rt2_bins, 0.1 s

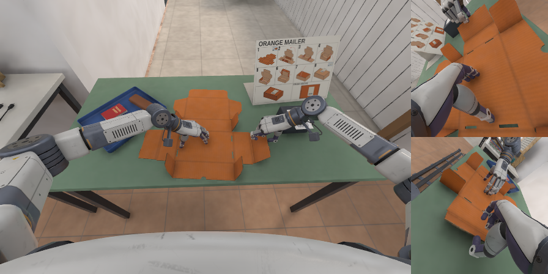R 508 -233 834, 2 13 -99, 5 99 13, 25, tips 17 19 106, 17 75 108, 7 43 74, -10 40 66, -21 39 59. L 519 53 795, 3 -2 -100, -22 97 -3, 96, tips 15 8 124, 21 -102 125, 3 -104 125, -12 -102 121, -28 -101 104. Base. Head 0 55. Camera 116 -1 1404, 58 0 -81, 0 -100 0

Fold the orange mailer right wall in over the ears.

0 128 119 124 128 128 128 199 128 128 128 128 128 128 128 128 128 128 128 128 128 128 128 128 128 128 128 128 128 38 128 128 128 128 128 128 128 128 128 128 128 128 128 128 128 128 128 128 128 128
